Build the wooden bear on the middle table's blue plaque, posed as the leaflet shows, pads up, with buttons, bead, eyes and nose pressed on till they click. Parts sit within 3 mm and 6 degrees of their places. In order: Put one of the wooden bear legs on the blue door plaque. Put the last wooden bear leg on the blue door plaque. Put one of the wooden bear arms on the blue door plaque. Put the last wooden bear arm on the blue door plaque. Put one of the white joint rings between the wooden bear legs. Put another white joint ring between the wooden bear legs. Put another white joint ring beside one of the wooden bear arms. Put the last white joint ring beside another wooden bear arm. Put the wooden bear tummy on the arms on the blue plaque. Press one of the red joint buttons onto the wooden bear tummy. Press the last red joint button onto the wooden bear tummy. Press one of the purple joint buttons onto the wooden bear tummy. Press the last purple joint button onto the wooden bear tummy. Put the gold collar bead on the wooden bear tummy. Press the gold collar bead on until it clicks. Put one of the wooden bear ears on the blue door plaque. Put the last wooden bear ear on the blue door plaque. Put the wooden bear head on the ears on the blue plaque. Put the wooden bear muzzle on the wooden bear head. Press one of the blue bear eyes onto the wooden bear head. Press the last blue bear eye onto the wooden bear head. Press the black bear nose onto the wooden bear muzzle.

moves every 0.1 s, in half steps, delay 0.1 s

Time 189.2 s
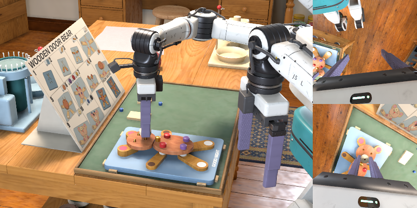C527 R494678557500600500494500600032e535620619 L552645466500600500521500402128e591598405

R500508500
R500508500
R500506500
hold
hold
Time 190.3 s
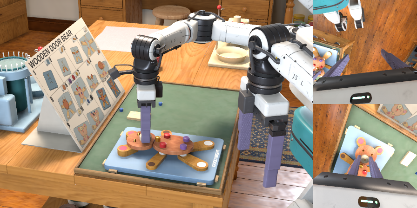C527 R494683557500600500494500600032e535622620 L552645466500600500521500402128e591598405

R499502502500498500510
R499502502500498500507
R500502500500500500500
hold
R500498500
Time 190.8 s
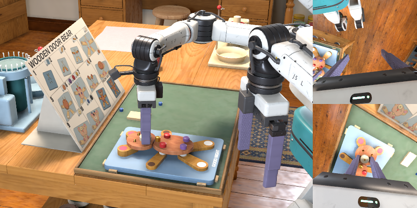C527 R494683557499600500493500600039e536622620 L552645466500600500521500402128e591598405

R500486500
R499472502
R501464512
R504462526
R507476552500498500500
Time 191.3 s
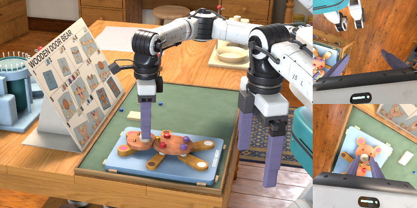C527 R494678559499600500493500600039e536620621 L552645466500600500521500402128e591598405

R511492573500498500486
R515500592500496500500
R516500601
R517500604501496498500
R517502604501496498500
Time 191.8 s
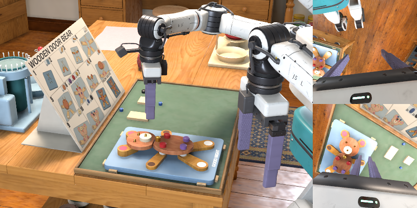C527 R498675582499600500491500600025e550620640 L552645466500600500521500402128e591598405

R516502606501496498500
R516500606500496500500
R517500604500496500500
R517502604502496501500
R515504603503496499500
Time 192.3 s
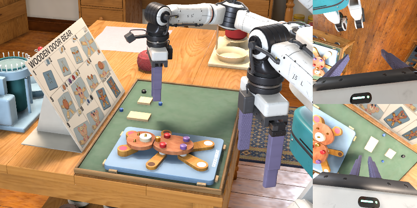C527 R503675612499600499486500599025e567622653 L552645466500600500521500402128e591598405

R514512596501496498500
R512538576
R509558552502498501500
R503552528
R500534509
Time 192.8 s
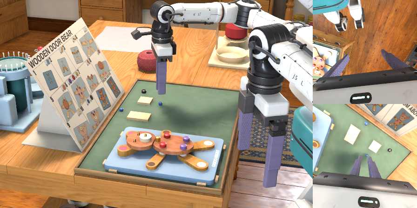C527 R506683632499600500484500599025e577623657 L552645466500600500521500402128e591598405

R500518500500500500500
R500506500
hold
hold
hold
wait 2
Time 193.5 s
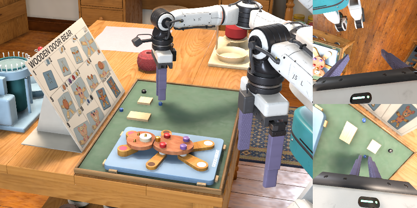C527 R506688633499600500483500599025e577623658 L552645466500600500521500402128e591598405

R500508500
R500516500
R500522500
R498524499
R500522500
R499518502
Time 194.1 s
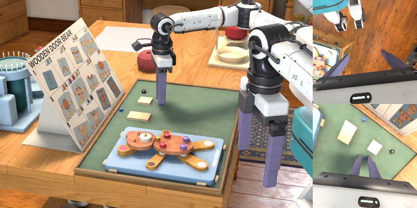C527 R506692633499600500483500599025e577624658 L552645466500600500521500402128e591598405

hold
hold
R501500498500500500475
hold
hold
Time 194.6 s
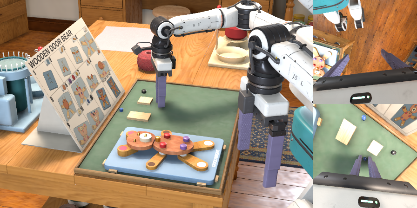C527 R506694633499600500483500599025e577624658 L552645466500600500521500402128e591598405

hold
hold
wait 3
R500486500
R500468500
R498440495500498500500
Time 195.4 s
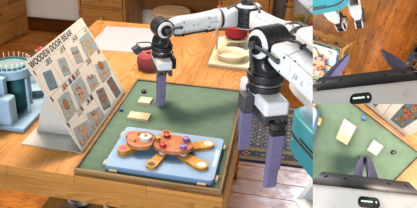C527 R506692633499600500483500599011e577624658 L552645466500600500521500402128e591598405

R495420482500494500500
R490428454501492498500e469486486
R482450424501490498500e451484478 Le503494499
R477474404500490500500
R475492399500490500500
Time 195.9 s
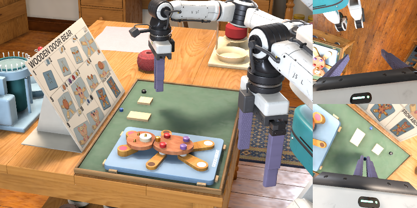C527 R503676620499600500477499597011e567621653 L552645466500600500521500402128e591598405

R473500394500488500500
R473502394498488499500
R475500394498488499500
R475500394499488502500
R473500394499488502500e441492436
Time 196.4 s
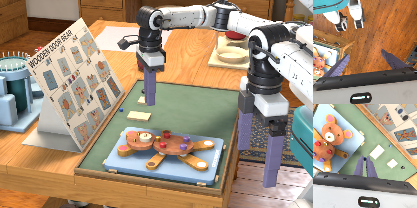C527 R496675591500600500466500594011e549621639 L552645466500600500521500402128e591598405

R473500394499488502500
R475500394499488502500
R475500399500490500500
R479504411500492500500
R483510431499494502500
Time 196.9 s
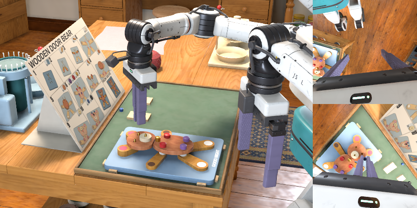C527 R489675562500600501456499590011e534619617 L552645466500600500521500402128e591598405

R490520458497496501500
R495524482497498501500
R498518495
hold
hold
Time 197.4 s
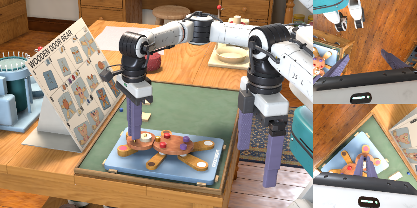C527 R487680554500600500454500589011e533621613 L552645466500600500521500402128e591598405

hold
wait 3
R503502499
R503506499
R500508500
R500510500
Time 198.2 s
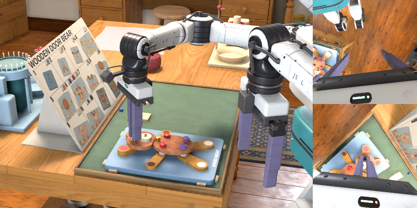C527 R487681554499600500454500589011e533621614 L552645466500600500521500402128e591598405

R500510500
R500510500
hold
hold
R500506500
R500510500
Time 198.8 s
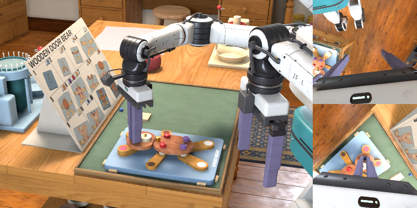C527 R487683554499600500454500589011e533622614 L552645466500600500521500402128e591598405

R500514500
R500518500
R500520500
R500518500
R500512500
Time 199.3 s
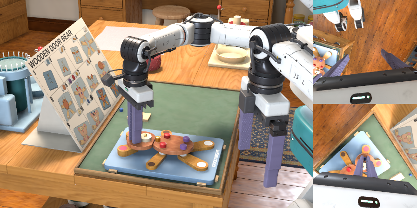C527 R487683554499600500454500589011e533623614 L552645466500600500521500402128e591598405

R500506500
R500502500
R500496500
hold
hold
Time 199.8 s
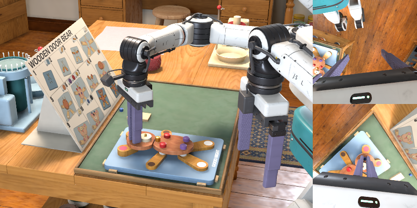C527 R487683554500600500454500589011e533622614 L552645466500600500521500402128e591598405

hold
R500496500500498500510
R500496500500498500507
hold
hold
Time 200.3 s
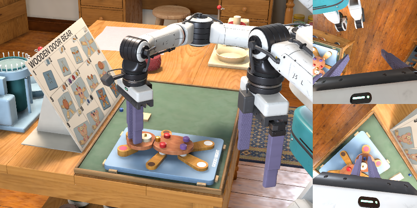C527 R487682554499600500453500588018e533622614 L552645466500600500521500402128e591598405

R500494500
R500480500
R499470508500504500500
R496468523500508500500
R492474547500514500500
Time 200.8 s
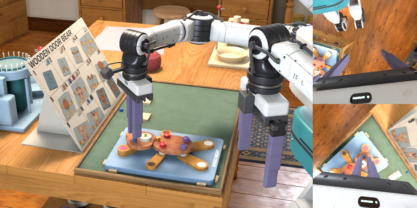C527 R487677557499600500456500590018e533620615 L552645466500600500521500402128e591598405

R487488573500518500500
R483498591500524500506
R481502601500528500500
R481502605500532500500
R480502607500534500500
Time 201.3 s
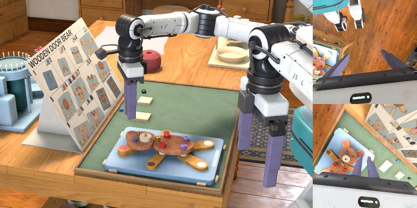C527 R483675578499600500475500597018e539620625 L552645466500600500521500402128e591598405

R478502606503534499500
R478502606503532499500e523492528
R481502605500532500500
R481504605500530500500
R483522591502526501500
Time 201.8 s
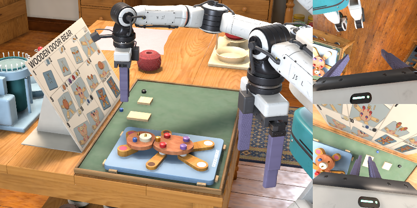C527 R477676611500600499510501600024e547619636 L552645466500600500521500402128e591598405

R487550567502524501500
R491560540502518501500
R494548517502512501500
R498528504
hold
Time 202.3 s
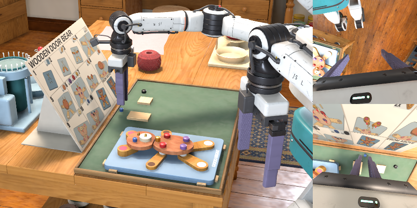C527 R475687621500600500525500597024e548623637 L552645466500600500521500402128e591598405

hold
hold
R500500500
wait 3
R500508500
R502516501
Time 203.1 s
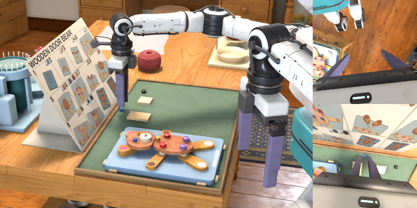C527 R475688621500600501524500597024e548624638 L552645466500600500521500402128e591598405

R502522501
R502524501
R500520500
R500516500
hold
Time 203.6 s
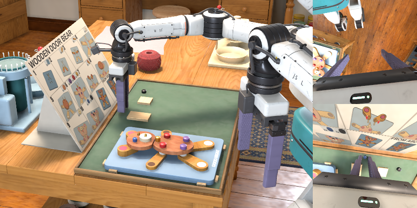C527 R475694621500600501524500597024e548626638 L552645466500600500521500402128e591598405

hold
R500500500500500500475
hold
hold
hold
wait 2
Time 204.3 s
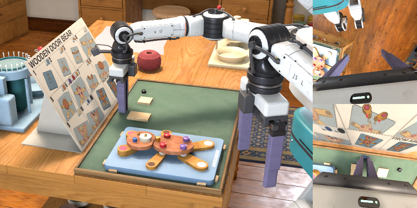C527 R475694621500600501524499597011e548626638 L552645466500600500521500402128e591598405

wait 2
R500486500
R500470500500498500500
R502446496500484500500
R502428490500468500500
R508428468500452500500
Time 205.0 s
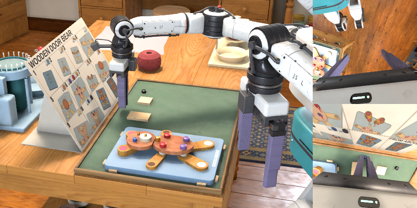C527 R475686621499600500516500599011e548622638 L552645466500600500521500402128e591598405

R514444445500440500500
R518468431500434500500
R518488427499434497500
R519498428499436497500
R519500429500436500500e492494490
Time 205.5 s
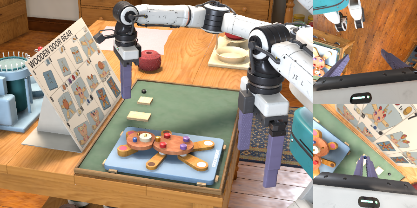C527 R479675606499600500464499593011e547620636 L552645466500600500521500402128e591598405

R518500431500436500500
R517500429498434499500
R518502427498434499500
R519500428500436500500
R521500424500436500500
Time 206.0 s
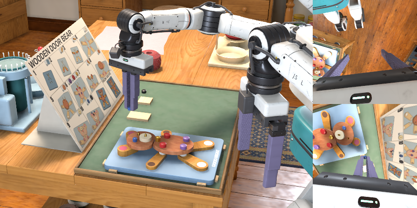C527 R484675584499600500413499549011e542620630 L552645466500600500521500402128e591598405

R520500421498438499500
R519506429499446497500
R516512441500456500500
R509520465500470500500
R505524485498482499500
